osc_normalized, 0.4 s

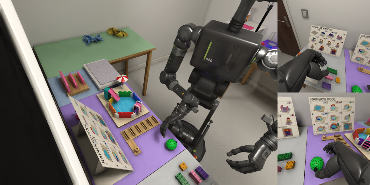R 417 -16 80, 44 37 -81, 64 -77 0, 80, tips 15 0 125, 21 94 125, 4 94 125, -12 95 122, -28 96 107. L 488 243 264, 16 -62 -76, -97 -26 0, 18, tips 15 -30 125, 21 -63 125, 4 -63 126, -12 -63 122, -27 -65 109. Base. Camera 965 69 884, -61 -38 -70, -58 81 8

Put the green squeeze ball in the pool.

[0.093, 0.081, -0.245, -0.004, 0.006, 0.000, -0.67, 0.000, 0.000, 0.000, 0.000, 0.000, 0.000, 0.000, 0.000, 0.000, 0.000, 0.000, 0.000, 0.000, 0.000, 0.000, -0.002, -0.001, 0.001, 0.000, 0.000, 0.000, 0.64, 0.000, 0.000, 0.000, 0.000, 0.000, 0.000, 0.000, 0.000, 0.000, 0.000, 0.000, 0.000, 0.000, 0.000, 0.000, 0.000, 0.000, 0.000]
